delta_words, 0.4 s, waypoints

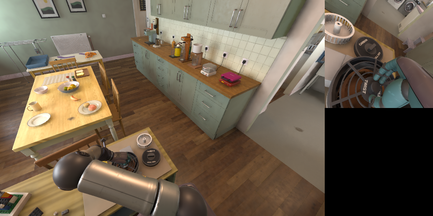R -259 845 422, 0 100 0, 96 0 29, 32, tips 15 22 125, 23 69 126, 6 70 126, -10 40 66, -21 40 59. Base. Camera 1765, 0 65 76, 100 0 0

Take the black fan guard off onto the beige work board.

R right 1 down 10 near 1 tipaway 0 close 11t500508500i500496500m500497500r500500500l500500499 B500500500
